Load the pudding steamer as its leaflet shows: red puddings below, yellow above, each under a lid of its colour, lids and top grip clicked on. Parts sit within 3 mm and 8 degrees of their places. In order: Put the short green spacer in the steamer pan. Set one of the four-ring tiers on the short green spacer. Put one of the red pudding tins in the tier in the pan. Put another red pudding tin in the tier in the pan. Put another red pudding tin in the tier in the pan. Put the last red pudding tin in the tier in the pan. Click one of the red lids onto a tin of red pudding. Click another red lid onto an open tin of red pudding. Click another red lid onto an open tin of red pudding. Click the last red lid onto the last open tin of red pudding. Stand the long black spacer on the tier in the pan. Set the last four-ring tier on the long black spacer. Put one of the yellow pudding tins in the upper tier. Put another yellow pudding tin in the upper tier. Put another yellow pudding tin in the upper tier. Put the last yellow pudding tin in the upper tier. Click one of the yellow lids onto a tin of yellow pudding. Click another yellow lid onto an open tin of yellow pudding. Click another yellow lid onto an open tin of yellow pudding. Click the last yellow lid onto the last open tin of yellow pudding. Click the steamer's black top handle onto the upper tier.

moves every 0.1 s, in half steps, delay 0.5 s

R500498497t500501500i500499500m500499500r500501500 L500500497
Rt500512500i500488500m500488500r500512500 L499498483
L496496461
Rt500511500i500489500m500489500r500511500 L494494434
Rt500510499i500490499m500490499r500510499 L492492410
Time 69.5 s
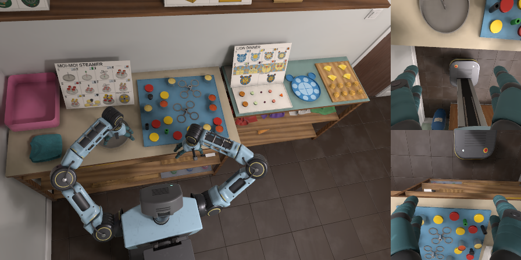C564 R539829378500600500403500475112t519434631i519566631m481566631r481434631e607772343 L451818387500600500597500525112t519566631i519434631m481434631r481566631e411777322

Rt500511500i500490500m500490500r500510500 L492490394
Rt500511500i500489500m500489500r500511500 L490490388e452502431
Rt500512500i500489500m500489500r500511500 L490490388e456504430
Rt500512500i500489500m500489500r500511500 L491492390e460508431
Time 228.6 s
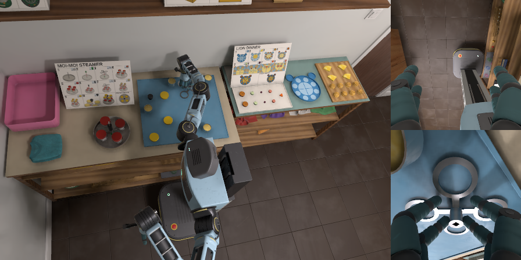C564 R541894526523596484556500583043t519471631i519530631m481518630r481483630e555820465 L494815285500600500478500598112t519566631i519434631m481434631r481566631e543779229

R402468421497508500500
R392486413497508500500
R391494411497508500500
R390498410498508501500e481508508
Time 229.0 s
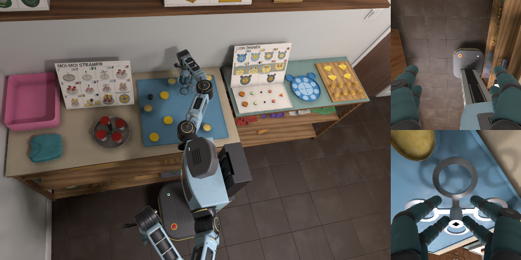C564 R538877523523596485557500582043t519471631i519530631m481518630r481483630e560812463 L494815284500600500478500598112t519566631i519434631m481434631r481566631e543779229

R390498410498508501500e475514511
R389498408498508501500
R389498408498508501500
R389500408498508501500
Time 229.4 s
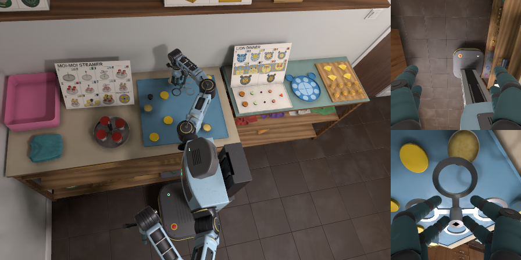C564 R522871511523596484560499580043t519471631i519530631m481518630r481483630e560809463 L494815285500600500478500598112t519566631i519434631m481434631r481566631e543779229

R390498410498508501500
R390494410498508501500
R394478411498508501500
R398458416498508501500e427512509
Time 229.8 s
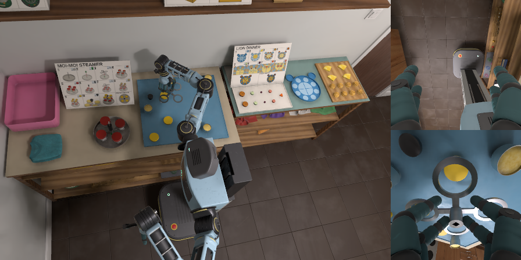C564 R503871495522596483563499577043t519471631i519530631m481518630r481483630e555811465 L494815285500600500478500598112t519566631i519434631m481434631r481566631e543779229

R405436421498508501500e426512505
R411420426500506503500e423510502
R415412427498506501500
R417412429498506501500
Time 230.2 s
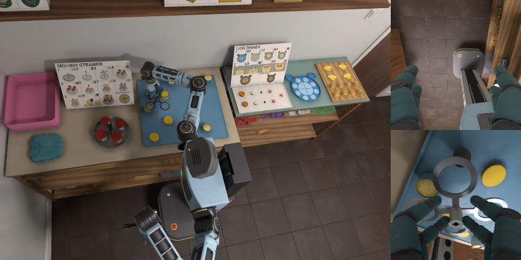C564 R484871480521596482567499574043t519471631i519530631m481518630r481483630e544812468 L494815285500600500478500598112t519566631i519434631m481434631r481566631e543779229

R410430424500506500500
R403452419500508500500
R397480415500508500500
R394496411498508501500
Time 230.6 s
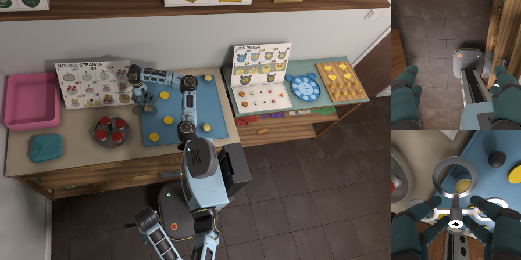C564 R467860467520596481570499571043t519471631i519530631m481518630r481483630e530813468 L494815285500600500478500598112t519566631i519434631m481434631r481566631e543779229

R394508411500508503500
R395512413500508503500e398500444 Le500498500
R406512420501506502500
R419508432501506502500
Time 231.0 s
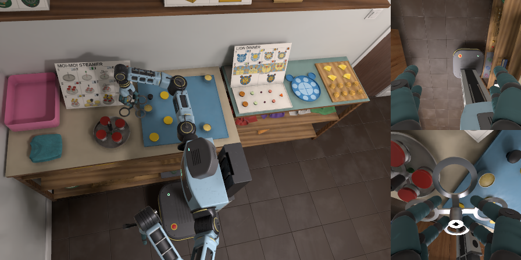C564 R451849454519596480573499569043t519471631i519530631m481517630r481483630e512814465 L494815285500600500478500598112t519566631i519434631m481434631r481566631e543779229

R449504454
hold
hold
hold
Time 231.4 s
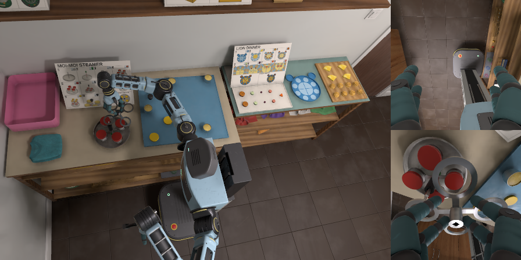C564 R432850439519596479576500565043t519471631i519530631m481517630r481483630e495815456 L494815285500600500478500598112t519566631i519434631m481434631r481566631e544779229

hold
hold
hold
R502502499
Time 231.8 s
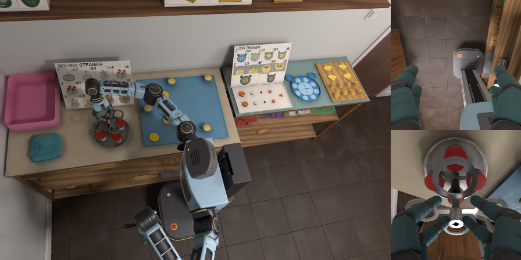C564 R423851431518596479577499564043t519471631i519530631m481517630r481483630e488815451 L494815284500600500478500598112t519566631i519434631m481434631r481566631e544779229

R503508500500502500500
R503510500
R503508500
R502512499
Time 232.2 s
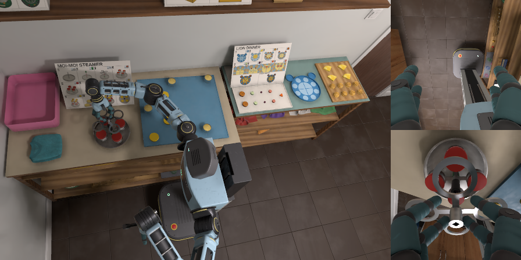C564 R424851432518596479577500563043t519471631i519530631m481517630r481483630e488815451 L494815284500600500478500598112t519566631i519434631m481434631r481566631e544779229

R502520499
R503528500
R503532500
R503532500
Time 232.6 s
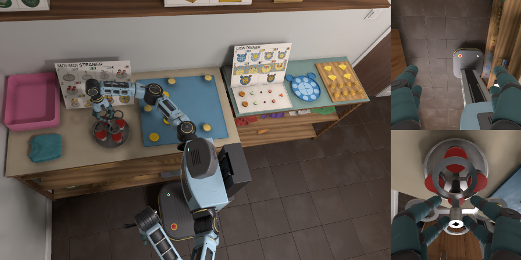C564 R424853432518596479578500563043t519471631i519530631m481517630r481483630e489815451 L494815284500600500478500598112t519566631i519434631m481434631r481566631e544779229

R503534497
R503532497
R503530497
R503522500
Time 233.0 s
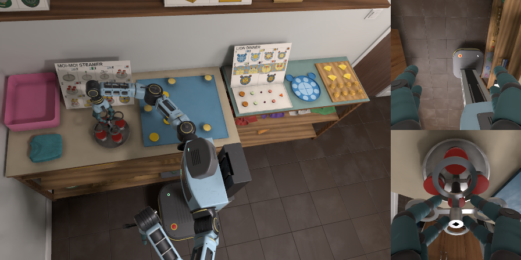C564 R423857432518596479578500563043t519471631i519530631m481517630r481483630e489817451 L494815284500600500478500598112t519566631i519434631m481434631r481566631e544779229

R503516500
hold
R503502497
hold
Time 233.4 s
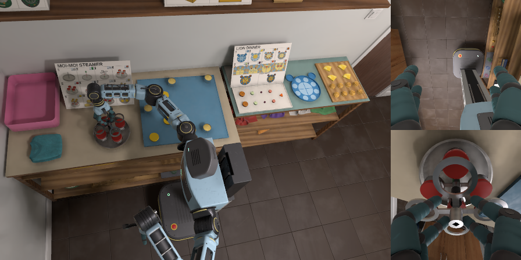C564 R423863432518596479578500563043t519471631i519530631m481518630r481483630e490818452 L494815284500600500478500598112t519566631i519434631m481434631r481566631e544779229

hold
hold
hold
hold
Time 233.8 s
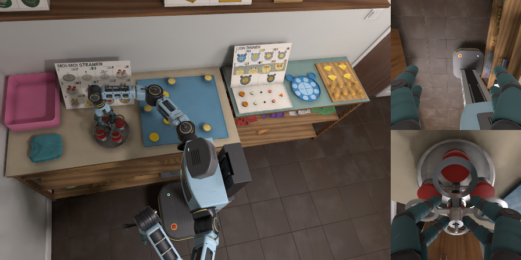C564 R423866432518596479578500563043t519471631i519530631m481518630r481483630e490819452 L494815284500600500478500598112t519566631i519434631m481434631r481566631e544779229

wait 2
R503498497m500491497r500508497
Rm500499500r500499500
Rt500498500i500502500m500502500r500498500
Rt500495500i500505500m500504500r500496500
Rt500493500i500507500m500514500r500486501
Rt500496500i500503500m500516500r500485501
Rt500499500m500512501r500488501
hold
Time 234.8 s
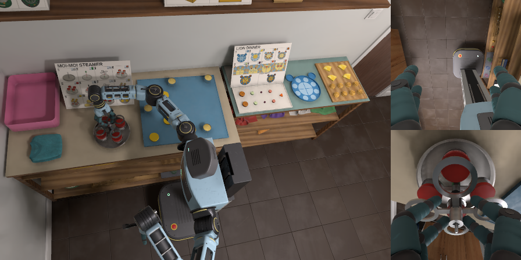C564 R424866432518596479578500563043t519470631i519530631m481519630r481481630e490819452 L494815285500600500478500598112t519566631i519434631m481434631r481566631e544779229

R505482503
R511452507501502502500
R521420519
R536396533503506503500
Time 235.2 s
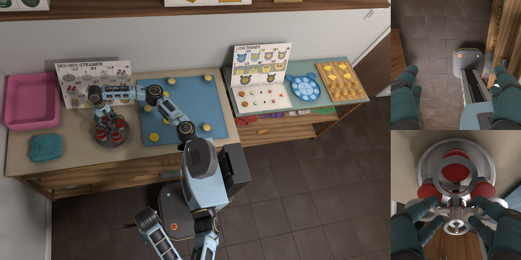C564 R424866432518596479578500563054t519465631i519535631m481532630r481468631e490819452 L494815284500600500478500598112t519566631i519434631m481434631r481566631e544779229

R558412556503508503500
R580454579505512503500
R597500599505514503500
R604524608507516502500
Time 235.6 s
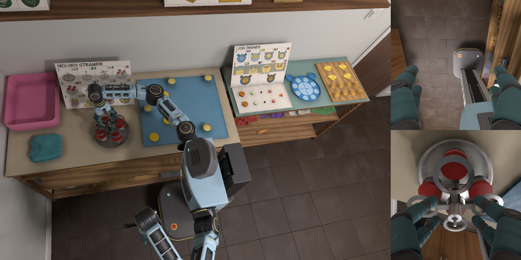C564 R425860433517596479578500562053t519465631i519535631m481535631r481466631e491817453 L494815284500600500478500598112t519566631i519434631m481434631r481566631e544779229

R607534609508516504500
R606534607508516504500e621492534
R605534605508516504500e615494521
R605534605507516502500e607496512
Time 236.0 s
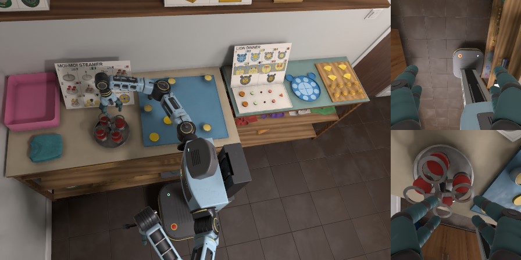C564 R436850445513597481582501557053t519465631i519534631m481535631r481466631e503815461 L494815284500600500478500598112t519566631i519434631m481434631r481566631e544779229

R606536607508516504500e600492504
R606536607508516504500e595494498
R606536607510516502500e586494493
R605534605510516502500e578498490
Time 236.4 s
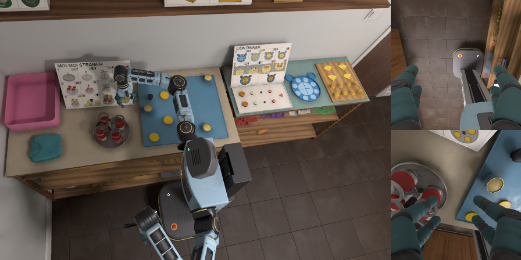C564 R454856464508598484587501549053t519465631i519534631m481535631r481466631e525813468 L494815285500600500478500598112t519566631i519434631m481434631r481566631e544779229

R605534605510516502500
R603534604510516502500
R605536605510516502500
R605536605510516502500
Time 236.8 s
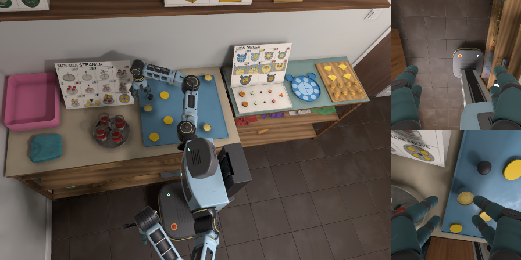C564 R471863483505599487591501540053t519465631i519534631m481535631r481466631e542812468 L494815285500600500478500598112t519566631i519434631m481434631r481566631e543779229

R605536605510514502500
R605534605511516501500
R595532598511514501500
R584526584511512501500
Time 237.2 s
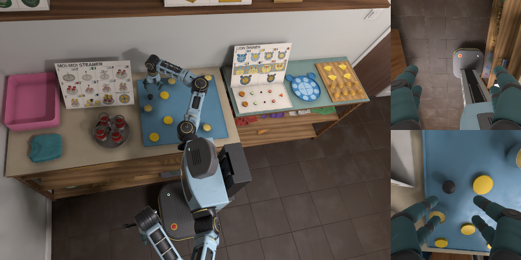C564 R489869502502600492595500531053t519465631i519534631m481535631r481466631e552812466 L494815285500600500478500598112t519566631i519434631m481434631r481566631e543779229

R560518559508508501500
R533508533
R512502511503502500500
hold
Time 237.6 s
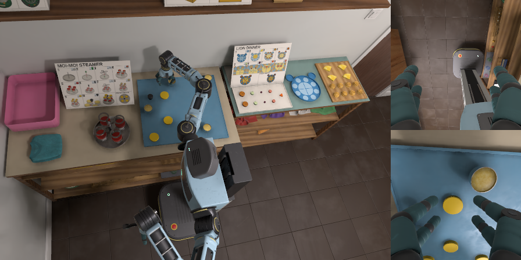C564 R506876520500600497597500522053t519465631i519534631m481535631r481466631e556813465 L494815285500600500478500598112t519566631i519434631m481434631r481566631e543779229

hold
hold
hold
hold
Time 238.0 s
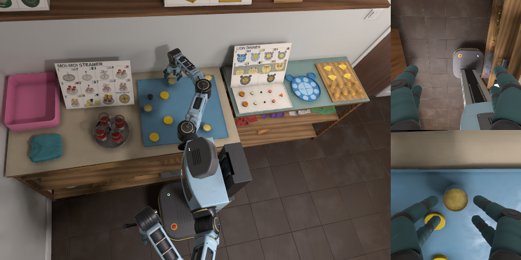C564 R514878528500600499598500519053t519465631i519534631m481535631r481466631e556814465 L494815285500600500478500598112t519566631i519434631m481434631r481566631e543779229

R499498498
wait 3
R502524499
R500546497
R500558497
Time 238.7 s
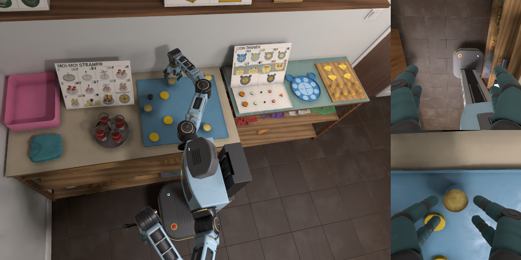C564 R513878528500600500598500519053t519465631i519534631m481535631r481466631e555814465 L494815285500600500478500598112t519566631i519434631m481434631r481566631e543779229

R500552497
R502540499
R502528496
R502514499
hold
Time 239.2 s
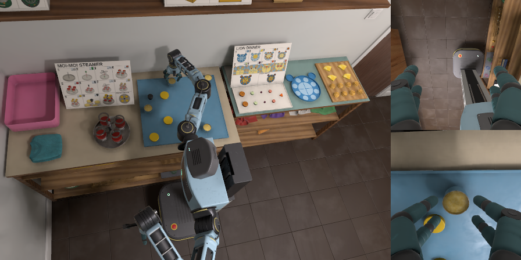C564 R513883528500600500598500519053t519465631i519534631m481535631r481466631e555816465 L494815284500600500478500598112t519566631i519434631m481434631r481566631e543779229

R502500499
hold
hold
Rt500506500i500494500m500494500r500506500
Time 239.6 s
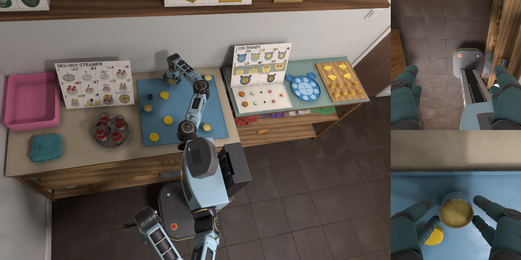C564 R513890528500600500598500519053t519465631i519534631m481535631r481466631e554818465 L494815285500600500478500598112t519566631i519434631m481434631r481566631e543779229

Rt500512500i500488500m500488500r500512500
Rt500512500i500488500m500488500r500512500
Rt500502500i500498500m500497500r500502500
Rt500506498i500490497m500490497r500509497
Rt500512496i500480494m500480494r500519494
R500494497t500516494i500475491m500476491r500524491
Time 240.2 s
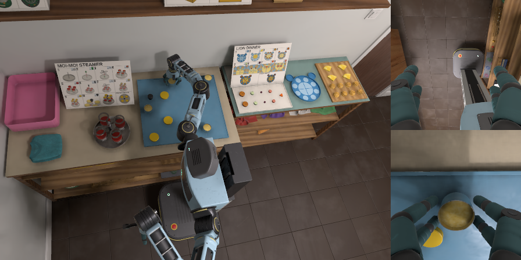C564 R513891528500600500598500519048t519468631i519532631m481532631r481468631e554819465 L494815285500600500478500598112t519566631i519434631m481434631r481566631e543779229

R495468494500498500500t500515495m500477492r500523492e507494496
R487438485500496500500i500477492e513486497
R462422461500486500500
R435428435500478500500t499513496
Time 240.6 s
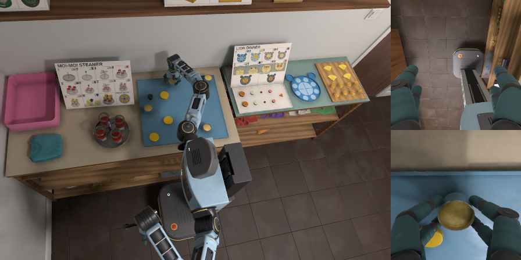C564 R513891528500600500598500519036t519474631i519526631m481526631r481474631e554819465 L494815285500600500478500598112t519566631i519434631m481434631r481566631e543779229

R410452411500468500500
R397476399499462498500
R390492391497460500500
R387498388497460500500
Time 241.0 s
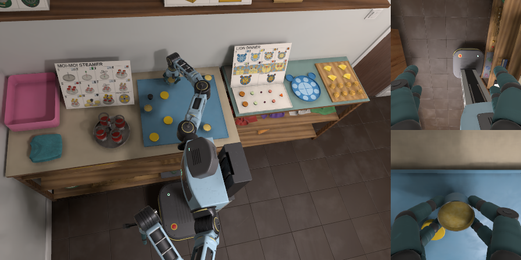C564 R511883526500600500598500521034t519476630i519526631m481525631r481475630e556816465 L494815285500600500478500598112t519566631i519434631m481434631r481566631e543779229

R387498388498460501500
R386498387498460501500e446508514
R387498388498460501500
R387498388498460501500
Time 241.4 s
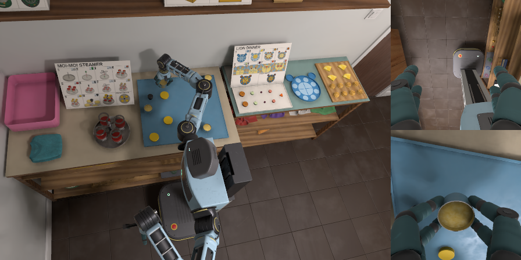C564 R494877510501600501591499541034t519475630i519526631m481525631r481475630e555813465 L494815284500600500478500598112t519566631i519434631m481434631r481566631e543779229

R389498390498460501500
R389492390498460501500
R397470396498462501500
R405440402498466501500
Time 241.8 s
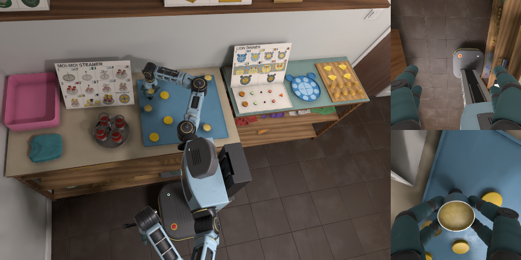C564 R475877491500600500579499561034t519475630i519526631m481525631r481475630e547814467 L494815284500600500478500598112t519566631i519434631m481434631r481566631e543779229

R416410416500470503500
R426390424501472502500
R431380430500474500500
R429380429500474500500
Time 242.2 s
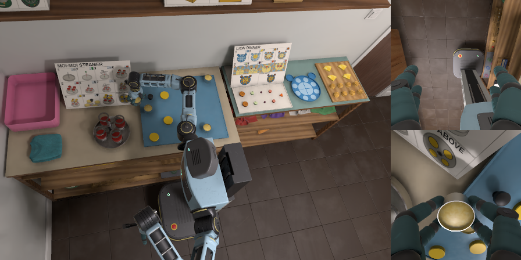C564 R455876473501600500562499578034t519475630i519526631m481525631r481475630e531815468 L494815285500600500478500598112t519566631i519434631m481434631r481566631e543779229

R423396421498472501500
R415418415500470500500e394484448
R418448415500470500500e398478444
R430470426500474500500
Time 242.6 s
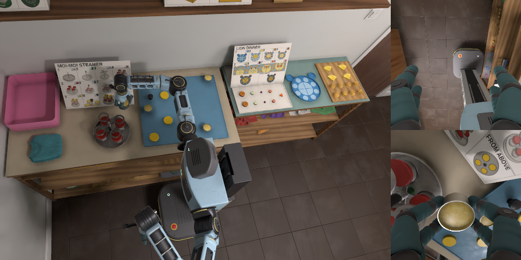C564 R441859459500600501548499588034t519475630i519526631m481525631r481475630e517815466 L494815284500600500478500598112t519566631i519434631m481434631r481566631e544779229

R457488452501484502500
R481494477
hold
hold
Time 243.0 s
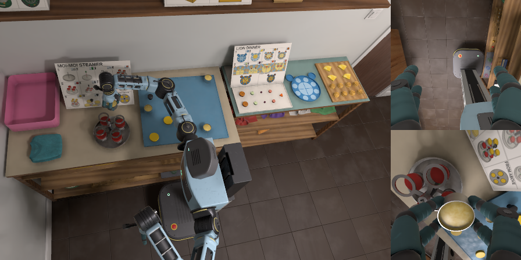C564 R427844445501600500532500595034t519475630i519526631m481525631r481475630e499812458 L494815284500600500478500598112t519566631i519434631m481434631r481566631e544779229

hold
R490528503
R478556505
R474564506
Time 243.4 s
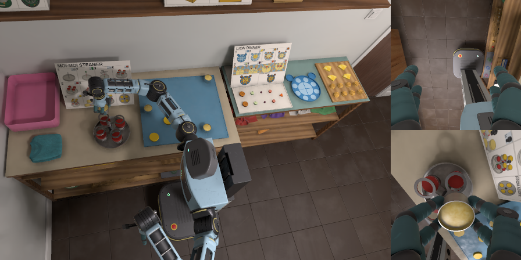C564 R421843439500600500525500597034t519475630i519526631m481525631r481475630e493811454 L494815284500600500478500598112t519566631i519434631m481434631r481566631e544779229

R480556504
R490548503
R498548501500498503500
R503544500
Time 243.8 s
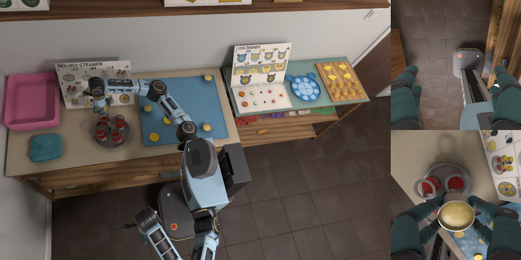C564 R419847440500600500525500597034t519475630i519526631m481525631r481475630e492812454 L494815284500600500478500598112t519566631i519434631m481434631r481566631e544779229

R504534499
R502518499
R502506499
hold
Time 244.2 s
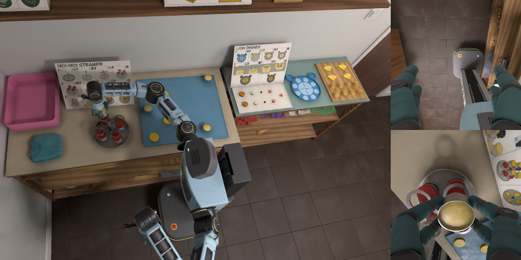C564 R416857441500600500525500597034t519475630i519526631m481525631r481475630e491814453 L494815284500600500478500598112t519566631i519434631m481434631r481566631e544779229

R503498497
hold
hold
hold
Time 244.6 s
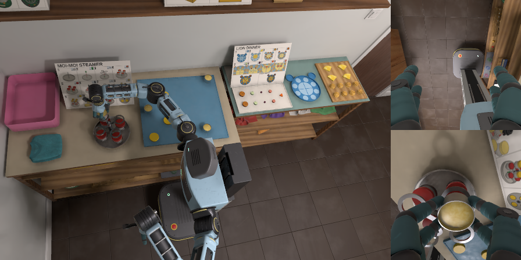C564 R416861441500600500524500597034t519475630i519526631m481525631r481475630e492816454 L494815284500600500478500598112t519566631i519434631m481434631r481566631e544779229

R502502499
R503504497
R504506499
R504508499
R503510500
R502512499
R502512499
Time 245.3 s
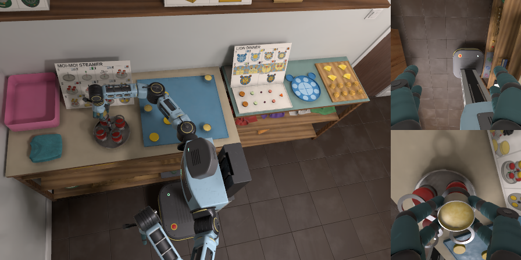C564 R416862440500600500524500597034t519475630i519526631m481525631r481475630e492816454 L494815284500600500478500598112t519566631i519434631m481434631r481566631e544779229

R503512497
R503510497
R504508499
R503504500
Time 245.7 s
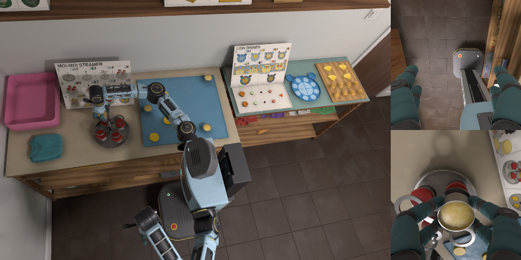C564 R416864441500600500524500597034t519475630i519526631m481525631r481475630e492816454 L494815284500600500478500598112t519566631i519434631m481434631r481566631e544779229

hold
hold
Rt500507498i500487496m500487496r500513496
Rt500501500i500499500m500499500r500501500
